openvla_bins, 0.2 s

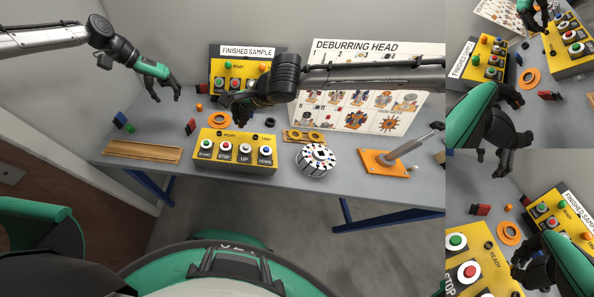R 56 -84 471, 1 57 82, -37 -76 54, 4, tips 16 37 124, 24 55 125, 7 56 125, -9 41 57, -21 41 52. L -201 -182 532, 1 57 82, -97 19 -12, 46, tips 15 -16 124, 24 -77 126, 6 -77 126, -10 -40 66, -21 -39 60. Base. Head 9 49. Camera 464, -2 -57 -82

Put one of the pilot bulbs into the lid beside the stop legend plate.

97 128 135 128 128 128 0 128 128 128 128 128 128 128 128 128 127 129 128 128 128 128 128 128 128 128 128 128 122 128 128 128 128 128 128 128 128 128 128 128 128 128 128 128 128 128 128 128 128
